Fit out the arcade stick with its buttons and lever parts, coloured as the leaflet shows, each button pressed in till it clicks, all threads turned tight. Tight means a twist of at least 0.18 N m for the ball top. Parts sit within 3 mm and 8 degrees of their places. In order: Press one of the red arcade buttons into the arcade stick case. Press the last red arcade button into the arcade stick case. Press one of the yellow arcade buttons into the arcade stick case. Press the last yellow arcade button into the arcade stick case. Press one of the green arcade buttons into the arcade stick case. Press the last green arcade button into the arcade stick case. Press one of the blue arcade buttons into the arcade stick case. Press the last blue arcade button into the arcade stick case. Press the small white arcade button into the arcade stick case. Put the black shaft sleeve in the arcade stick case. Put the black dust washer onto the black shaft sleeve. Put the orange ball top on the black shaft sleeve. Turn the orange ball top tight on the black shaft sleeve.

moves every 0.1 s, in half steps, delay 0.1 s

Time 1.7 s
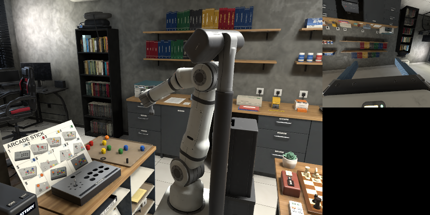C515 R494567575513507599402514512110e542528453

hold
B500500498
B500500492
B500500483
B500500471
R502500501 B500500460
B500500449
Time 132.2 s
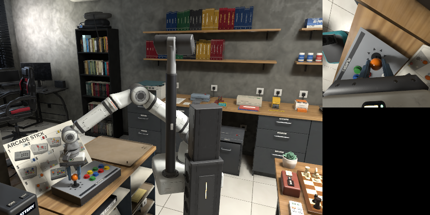C515 R395662505501600501400501493032e472562536

R500500500499620502500
R500500500499622502500
R500500500499622502500
R499500502499622502500
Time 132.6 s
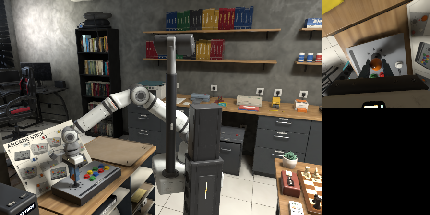C515 R395662505501600501421500561032e472562536

R499500502500622500500
R499500502500622500500
R499500502500622500500
R499500502500622500500
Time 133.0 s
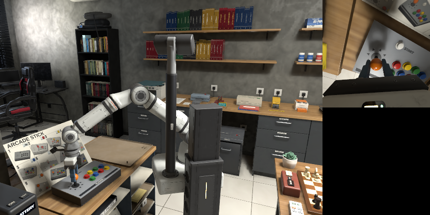C515 R395662505500600501503499600032e472562536

R499500502500622500500
R499500502500622500500
R499498502499622502500
R499498502499622502500
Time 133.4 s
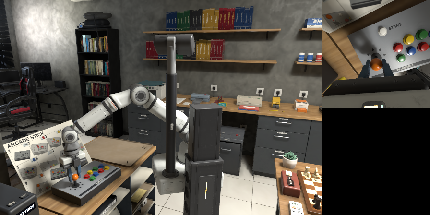C515 R395662505501600501569499572032e472562536

R499498502499622502500
R499498502499622502500
R499498502499620502500
R499498502499620502500
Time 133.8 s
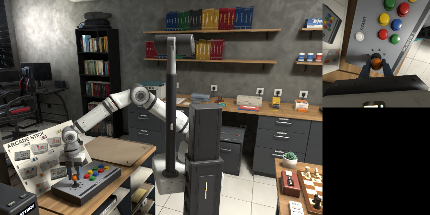C515 R395662505501600501599499486032e472562536

R501498503499622502500
R502498501499614502500
R502498501499576502500
hold
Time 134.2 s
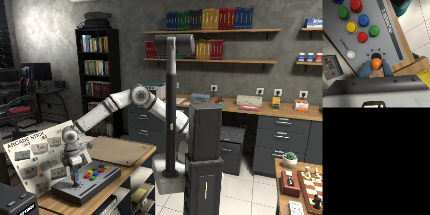C515 R395662505501600501566500425032e472562536

R501498503500506500500
hold
hold
R501498503500498500512
hold
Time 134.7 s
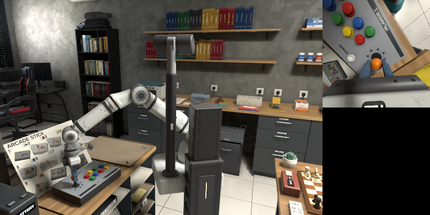C515 R395663505500600501554500416032e472562536

hold
R500500500500500500500
R501500498500476500500
R500500500500430500500
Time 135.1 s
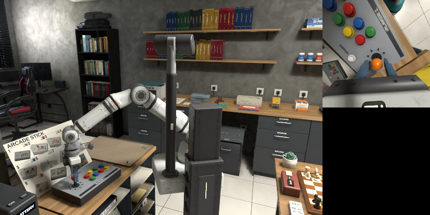C515 R396662505500600501555500416044e472562536

R500500500500394500500
R500500500502380501500
R498500499502378501500
R500498500500378500500
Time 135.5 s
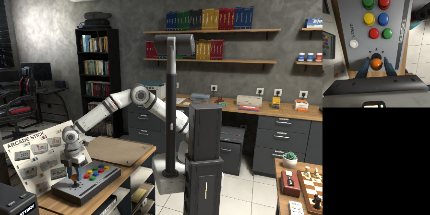C515 R396662505500600501596500472044e472562536

R499500502501378498500
R499500502501378498500
R498500499502378501500
R498498499500380500500
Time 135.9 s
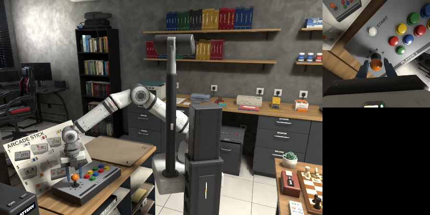C515 R395662505501600501590499544044e472562536

R501498498500380500500
R500500500500378500500
R500500500502378501500
R500500500502378501500
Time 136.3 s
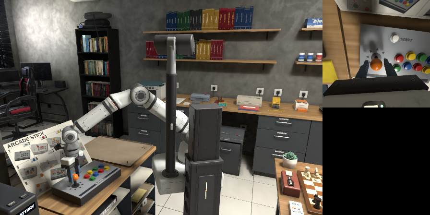C515 R395662505500600500517500598044e472562536

R501500498500378500500
R501500498501378498500
R502500501502380501500
R500500500502380501500
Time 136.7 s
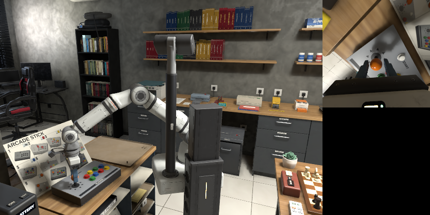C515 R395662505501600501438500579044e472562536

R500498500500378500500
R500498500501378498500
R502500501500378500500
R502500501502378501500
